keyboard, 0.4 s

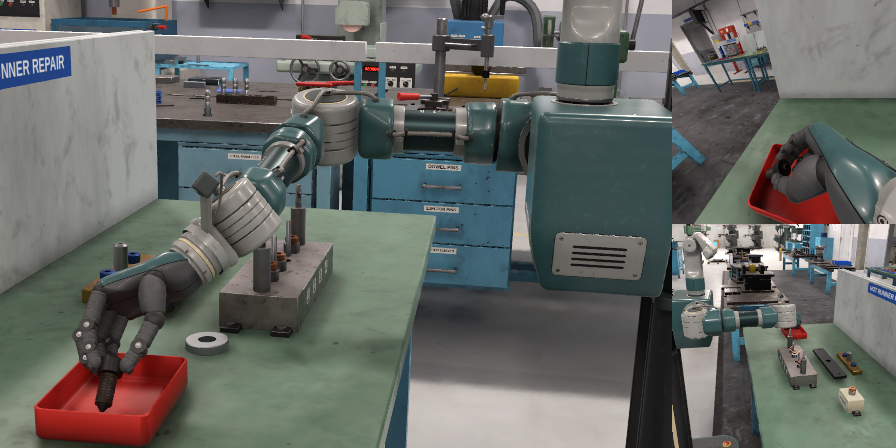R -223 379 915, -8 68 -73, -99 1 12, 17, tips 15 31 124, 21 63 126, 4 64 125, -12 58 122, -28 60 110. Base. Camera 450, 1 24 97, 100 -2 0

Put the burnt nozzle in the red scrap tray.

> f19 x13 thumb -2 -17 6 index 1 10 3 middle -1 6 2
